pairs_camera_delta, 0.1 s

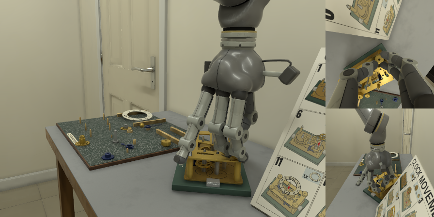R 127 68 509, -1 97 23, -72 15 -68, 3, tips 0 -16 174, 30 10 178, 0 10 177, -30 106 172. Base. Camera 267, 1 -97 -22

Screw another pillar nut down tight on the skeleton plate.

position x=+3 y=+0 z=+1 rotation rx=-0.3 ry=+8.5 rz=+1.9 grip=-3 thumb thumb_x=+0 thumb_y=+23 thumb_z=-12 index index_x=+0 index_y=-22 index_z=-11 middle middle_x=+0 middle_y=-21 middle_z=-10 ring ring_x=+0 ring_y=+3 ring_z=-2 | base forward=+0 left=+0 turn_left=+0.0
